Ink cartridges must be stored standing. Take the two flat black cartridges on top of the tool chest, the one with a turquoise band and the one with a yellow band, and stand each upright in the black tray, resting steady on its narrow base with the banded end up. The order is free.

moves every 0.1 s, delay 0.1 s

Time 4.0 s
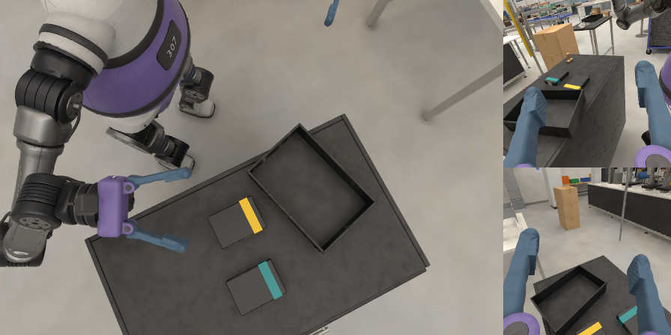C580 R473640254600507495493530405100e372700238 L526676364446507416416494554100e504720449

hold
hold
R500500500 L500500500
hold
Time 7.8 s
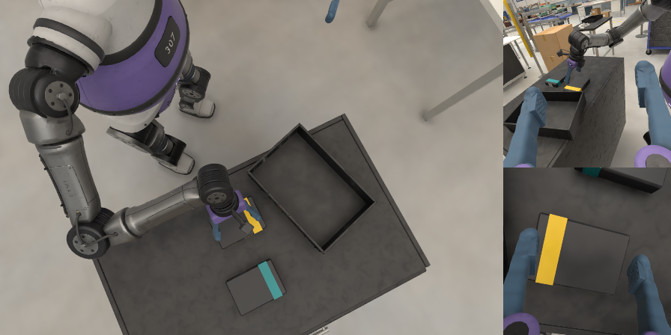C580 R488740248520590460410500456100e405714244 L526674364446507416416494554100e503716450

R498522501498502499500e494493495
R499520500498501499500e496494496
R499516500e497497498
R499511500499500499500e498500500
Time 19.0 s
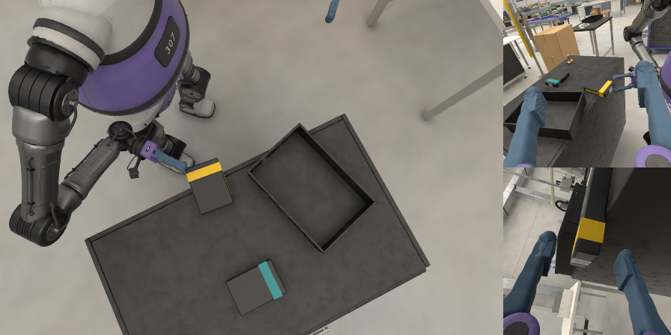C580 R452755288589500454500600500062e371717251 L526674364446507416416494554100e503716450

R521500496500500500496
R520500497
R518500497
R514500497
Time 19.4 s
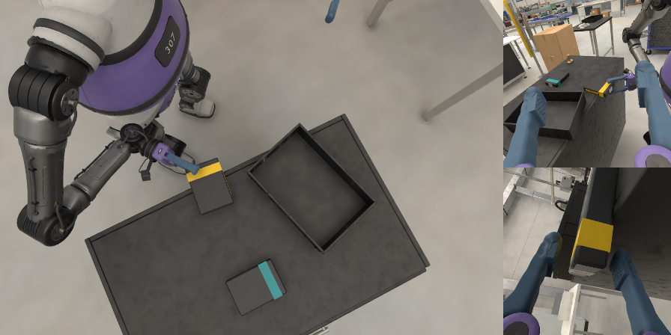C580 R461755287589500454500600500057e374719251 L526674364446507416416494554100e503716450

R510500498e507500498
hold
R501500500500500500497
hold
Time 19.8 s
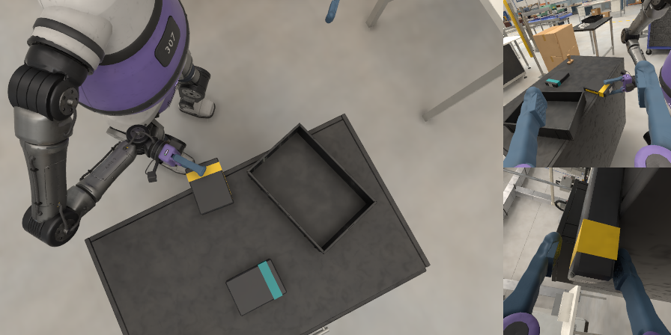C580 R464755286589500454500600500057e377719251 L526674364446507416416494554100e503716450

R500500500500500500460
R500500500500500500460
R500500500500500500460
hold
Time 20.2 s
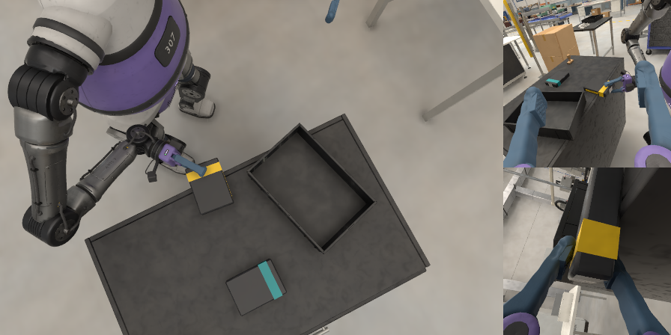C580 R464755286589500454500600500027e377719251 L526674364446507416416494554100e503716450

R500496500
R501488499
R506476496503501497500
R514464492507503493500
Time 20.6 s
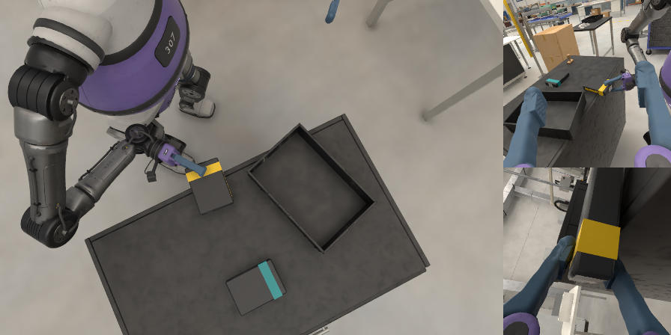C580 R465750285589500454501600503027e377717249 L526674364446507416416494554100e503716450

R523460489511505492500
R530462487513506493500
R535465486514507495500e521504498
R538467487515507496500e527508500
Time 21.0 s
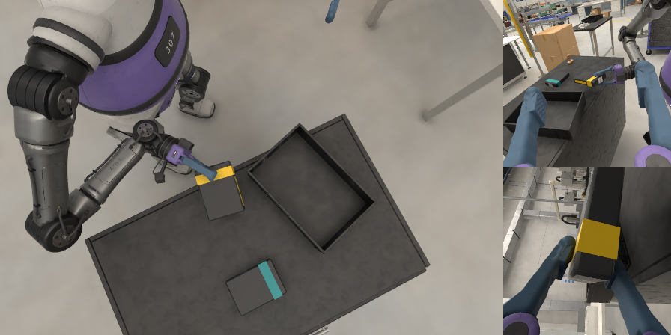C580 R476736280585501447511598519027e380717248 L526674364446507416416494554100e503716450

R541470488516507497500e530511504
R542472489516507498500e534512507
R542474489516506499500
R543476490516506499500
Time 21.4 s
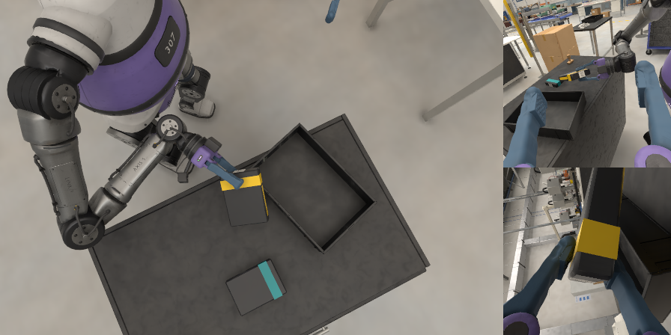C580 R494723275579513440517589542027e393721249 L526674364446507416416494554100e503716450

R543478491516506499500
R541480492516506500500
R539481492517505500500e544501514
R539483493517505500500e542498514
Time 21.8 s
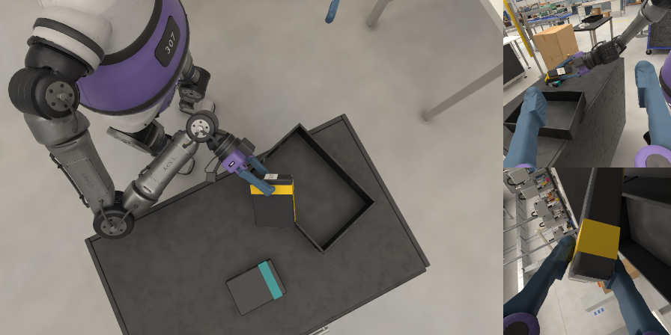C580 R512714271573529438522575562027e412725255 L526674364446507416416494554100e503716450

R537486493517505500500e540497516
R535488494517505500500e537495516
R532490495517505500500
R530491496517505500500
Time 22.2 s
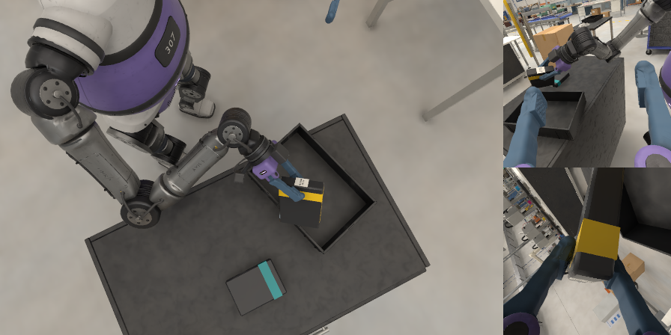C580 R529708268569546443527556578027e430724262 L526674364446507416416494554100e503716450

R528493497517505500500
R525495498517504500500
R522498498517504499500
R520499498517504499500
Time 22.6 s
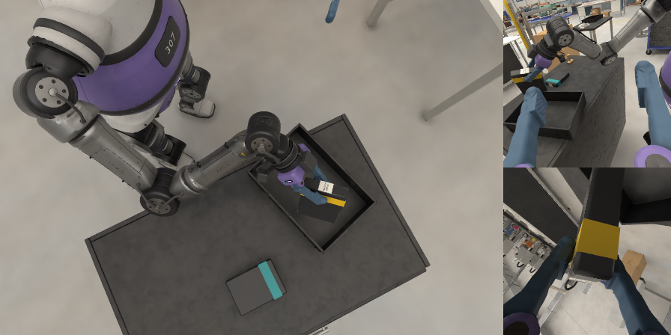C580 R540705266565560454533533589027e443720269 L526674364446507416416494554100e503716450

R518502499517504500500
R516504499517504500500
R512506500515503499500
R507508500511502499500
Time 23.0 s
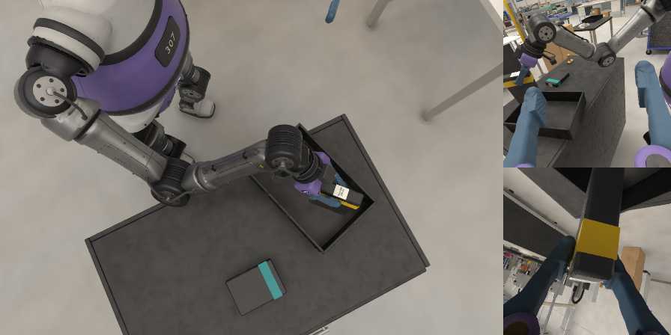C580 R548706266563571467538508592027e451717274 L526674364446507416416494554100e503716450

R503508500507502500500
hold
hold
hold
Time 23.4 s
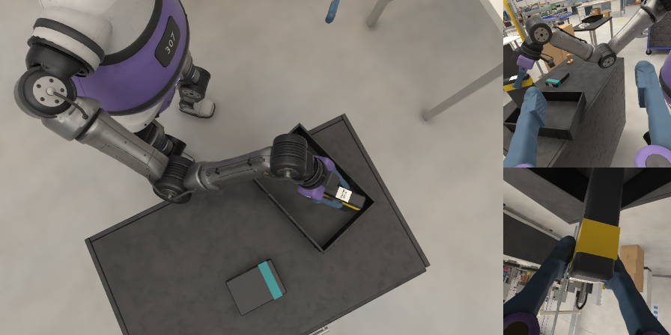C580 R550709266562573473540500592027e452717276 L526674364446507416416494554100e503716450

hold
R500510500
R500522500
R499530500
R499533500
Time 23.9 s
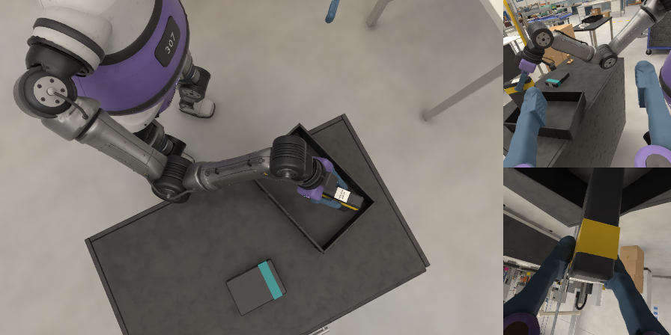C580 R550714266562573473540500592027e450720276 L526674364446507416416494554100e503716450

R500530500
R500524500
R499516500
R499510501
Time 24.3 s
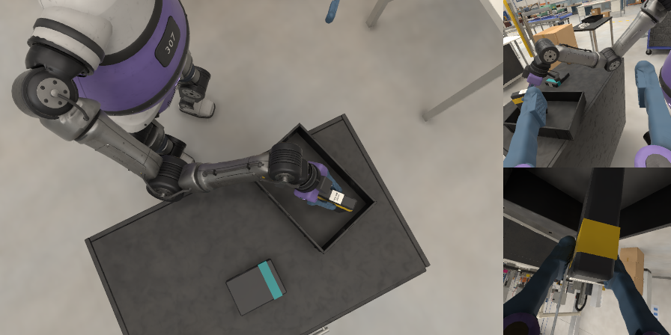C580 R550727265562573472540500592027e445725278 L526674364446507416416494554100e503716450

R499504501
R500502500500500500540
R500502500500500500540
R500502500500500500540
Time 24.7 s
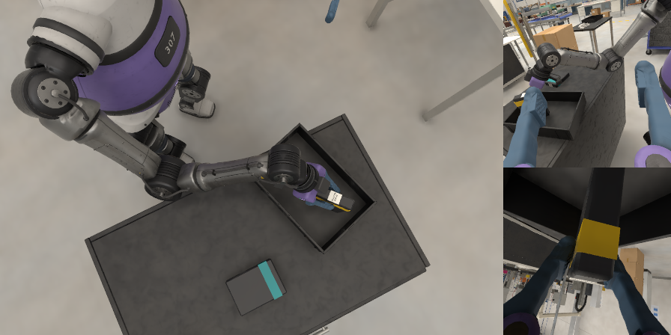C580 R550730266562573472540500592027e444726278 L526674364446507416416494554100e503716450

R500500500500500500539
hold
hold
hold
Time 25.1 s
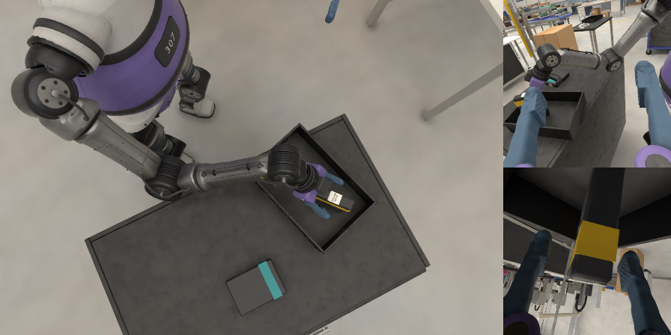C580 R550730266562573472540500592080e444726278 L526674364446507416416494554100e503716450

hold
R491488504
R481476506
R473468503502502499500
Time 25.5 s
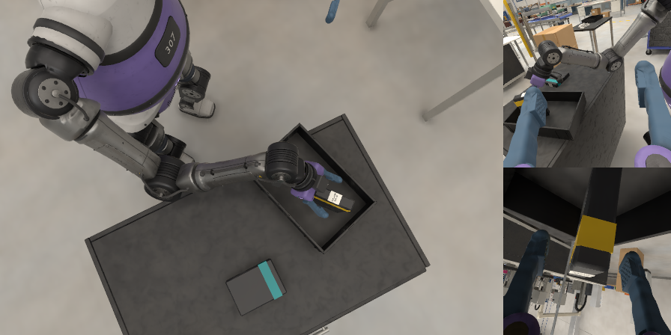C580 R547727267563573472540500592081e443726278 L526674364446507416416494554100e503716450

R470465498504505499500e495498490
R468470487506508499500
R467478474507512500504
R469489464507514501500
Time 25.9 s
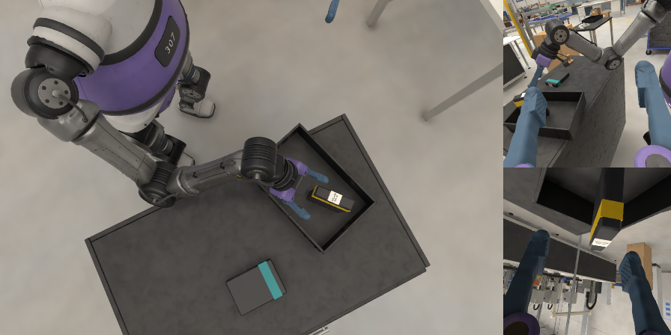C580 R532712262561574471551492586081e440726273 L526674364446507416416494554100e503716450

R471497459507515502507
R474505456506514503500
R476511455504513504500
R478516456503513505500
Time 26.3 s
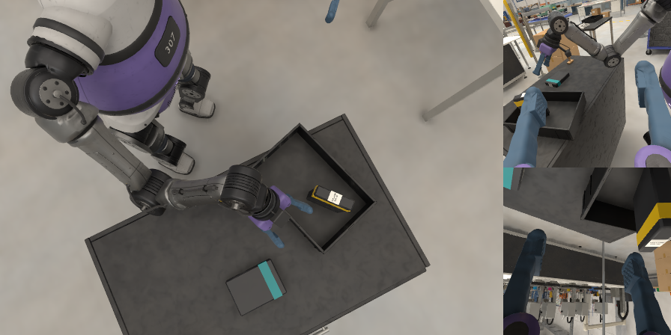C580 R521713245553578467566487574088e436726269 L526674364446507416416494554100e503716450

R479518457503513506500
R480520458503512506500
R480522459503512506503
R481525460502511507500
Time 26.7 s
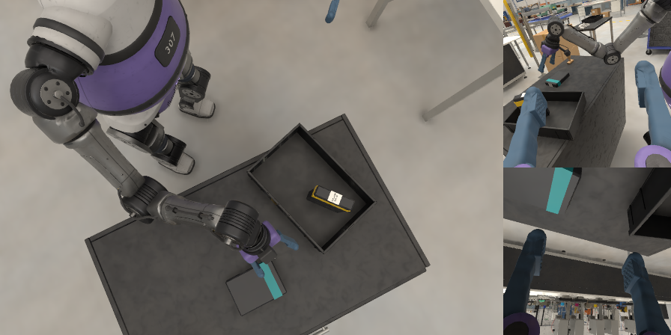C580 R512721226539584462579490560088e431726265 L526674364446507416416494554100e503716450

R482527461502510507500
R483528464503510507500
R484529469503509507500
R487525477502507505500
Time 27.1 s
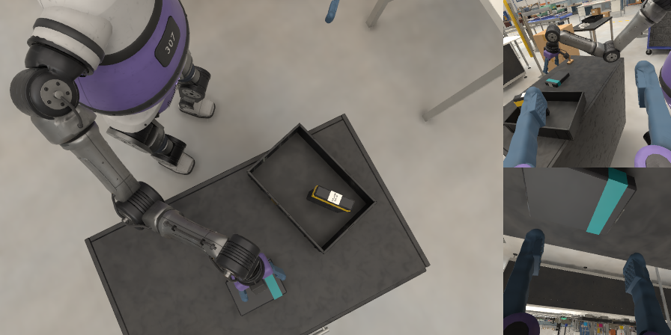C580 R504734210524589462588496547091e428724261 L526674364446507416416494554100e503716450

R491519485501505503500
R496510493500503502500
hold
hold
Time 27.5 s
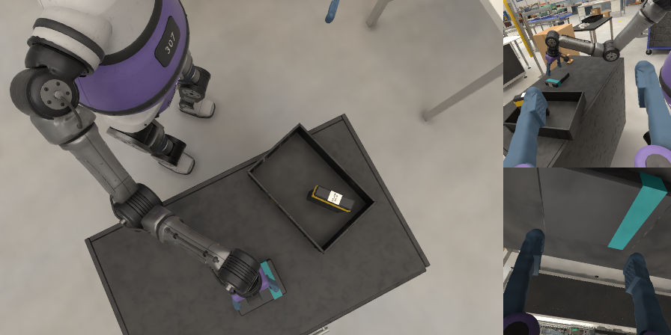C580 R501741204517591462591500541091e427724260 L526674364446507416416494554100e503716450

hold
hold
R501509500
R502518501
R502522501499500499500
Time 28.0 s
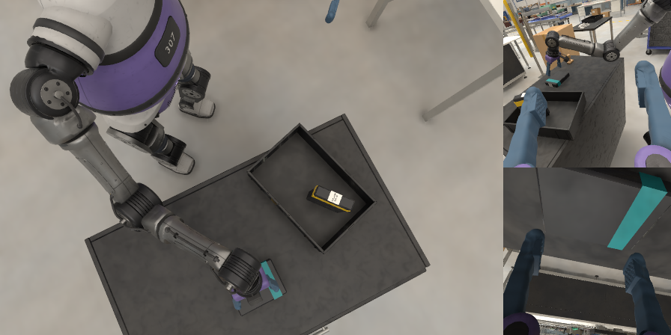C580 R501742204517591461591500541091e427724260 L526674364446507416416494554100e503716450

R501520500
R500515500
R499510501
R498505506499497500500
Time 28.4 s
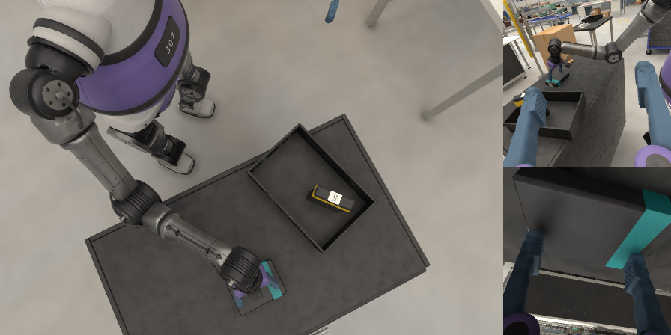C580 R501750204518590461591500541091e425727262 L526674364446507416416494554100e503716450

R496505512500493500500
R494505519500488500500
R493505525499485500500
R492505529499483500500
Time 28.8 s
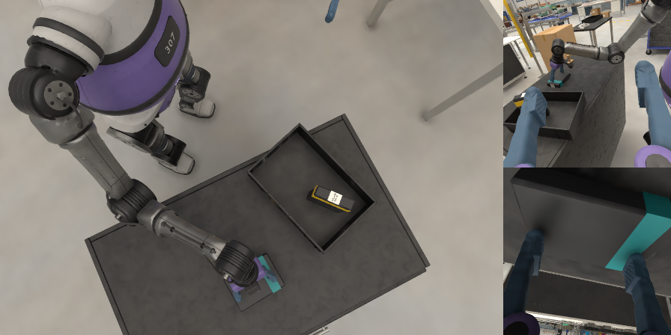C580 R500750209522589461587500549091e420730263 L526674364446507416416494554100e503716450

R491505530499482500500
R490505529499482499500
R490505530499483500500e472506502
R490505530500483500500
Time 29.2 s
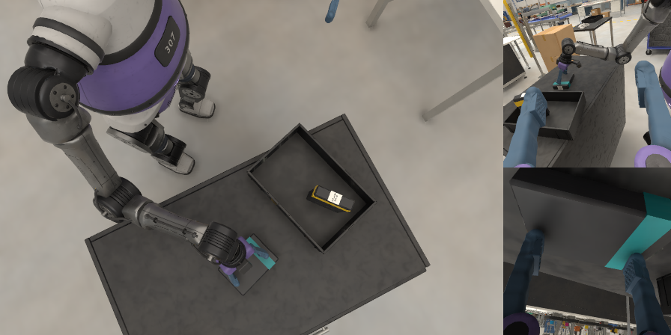C580 R496750221534588466571500570091e409735265 L526674364445507416416494554100e503716450

R490505530500482500500
R490505530500482499500
R490505530500482499500
R489505530500482500500
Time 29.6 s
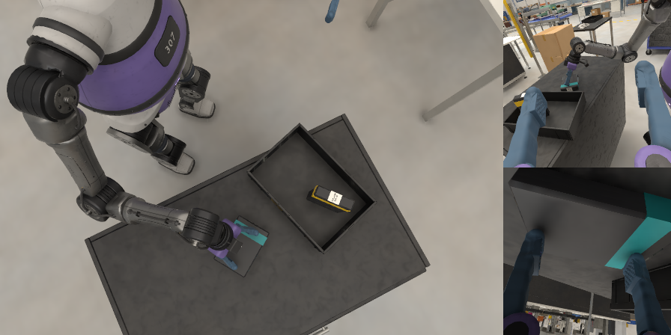C580 R492750234544586474551500586091e398736266 L526674364445507416416494554100e503716450

R489505530500482500497
R489505530500482499496
R488505530500482499509
R488505530500482499490
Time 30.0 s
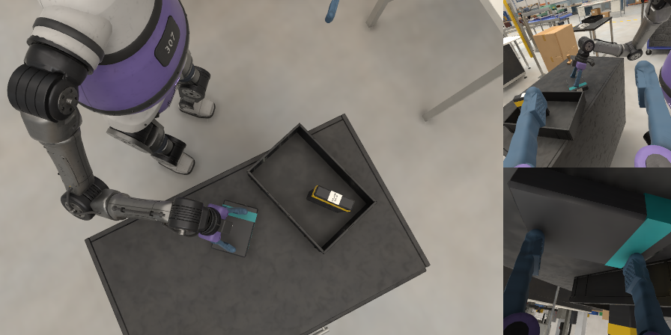C580 R488750247551585486527500596090e387736267 L526674364446507416416494554100e503716450

R488505530500482499500
R487505530500482499500
R487505530500482499500
R487506530500482500508
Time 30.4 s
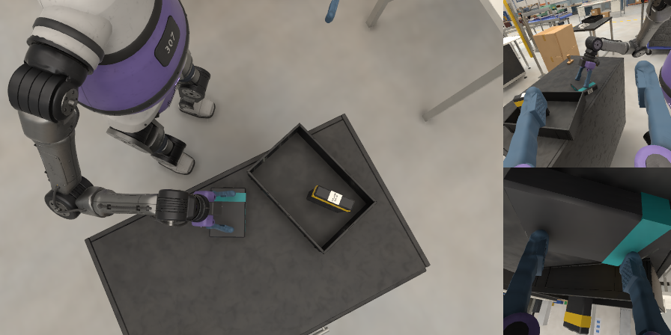C580 R483750260556583499501500600081e378735268 L526674364446507416416494554100e503716450

R486506530500482500500
R486506529501482499500
R487505526501484499500e487497502
R490505520500488500500
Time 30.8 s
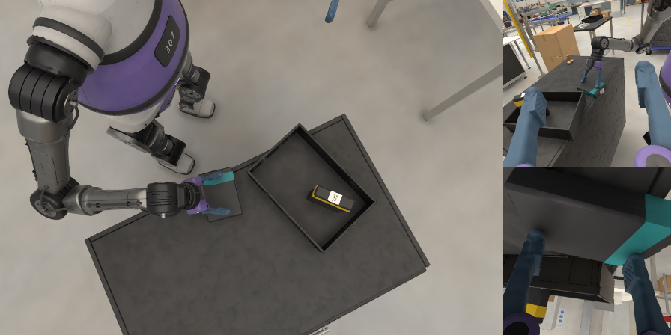C580 R477750272556581514475500597089e371732267 L526674364446507416416494554100e503716450

R494505514500492500500
R497505507500495501500
R498505503500498501500
hold
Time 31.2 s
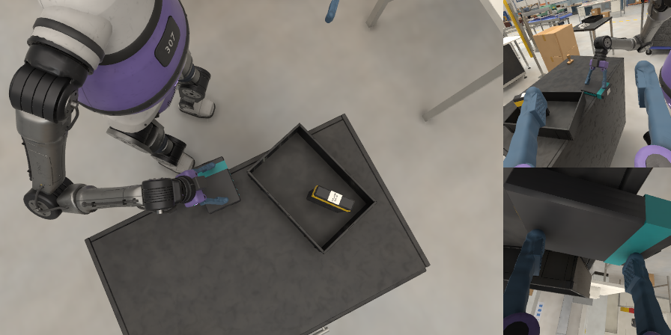C580 R474750278555581522463500593089e368731267 L526674364446507416416494554100e503716450

hold
R501496502501500496500
R502488504502501490500
R503484506503501484500
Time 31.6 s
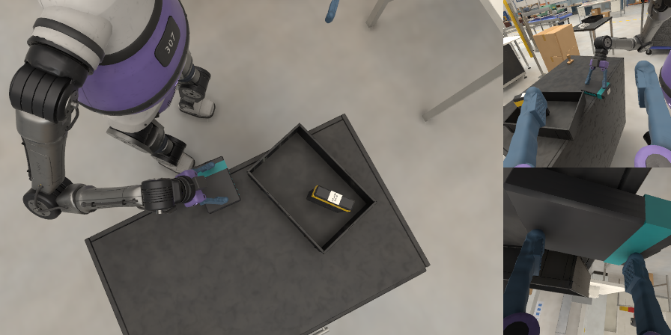C580 R474749278557579522463500593089e367731268 L526674364446507416416494554100e503716450

R504486508503500482500
R504489510502498481500
R503492511500498481495
R501494512498497482500e480501529
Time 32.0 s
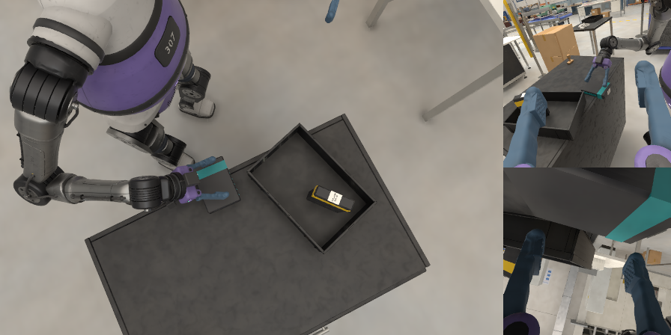C580 R476743282575561525463506593089e359733278 L526674364446507416416494554100e503716450

R499495514495496482490e481498525
R497499514492496483500e480494520
R495502514490495485494e480491515
R492505514488495487500e480488511
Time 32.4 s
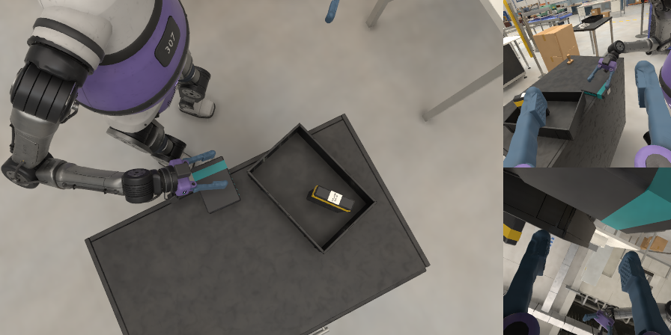C580 R476741288587541526462523590079e350732288 L526674364446507416416494554100e503716450

R489508512486497489495
R487510510484499491500
R487510508482500492500
R487510505482501494500
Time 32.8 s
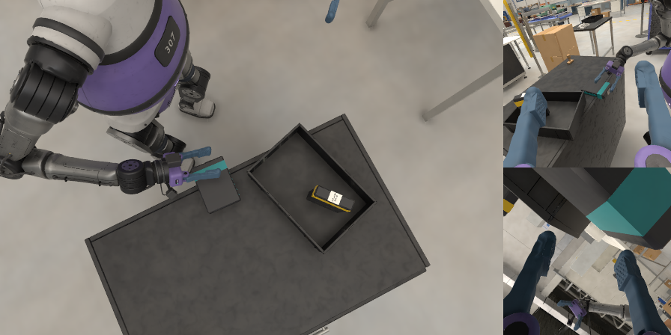C580 R471745293592531523464548580069e341726293 L526674364446507416416494554100e503716450

R486510503482502495500
R486510502482503496500
R487510501482504496500
R488509500483505496500
